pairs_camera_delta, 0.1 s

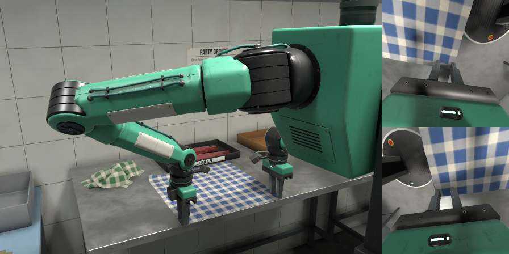R 309 239 1169, 3 96 27, -43 -23 87, 26. L -24 289 1024, 3 96 28, 43 24 -87, 26. Base. Camera 567, -3 -96 -27

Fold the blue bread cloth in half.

R: position x=+0 y=+1 z=+1 rotation rx=+0.0 ry=+0.0 rz=-0.1 grip=-3 | L: position x=+0 y=+1 z=+0 grip=-3 | base forward=+0 left=+0 turn_left=+0.0
